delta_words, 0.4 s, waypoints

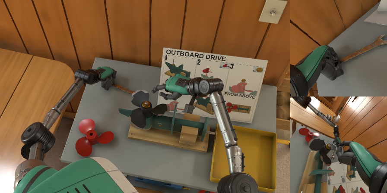R 85 1147 687, -14 99 9, -82 -17 54, 0, tips 33 78 95, 29 110 121, 6 40 64, -10 38 59, -22 37 55. L -166 1414 924, 17 98 -3, -43 5 -90, 7, tips 17 -31 106, 18 -62 107, 6 -43 74, -10 -40 66, -21 -39 59. Base. Camera 1417, 0 86 52, 100 1 0

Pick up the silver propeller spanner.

R right 0t499501500i500500500m500500499r500500500l501500500 L left 45 away 11 tipaway 1 ccw 4 tipleft 1 open 1t500500500i499499500m500500500r500500500l500500500 B500500500
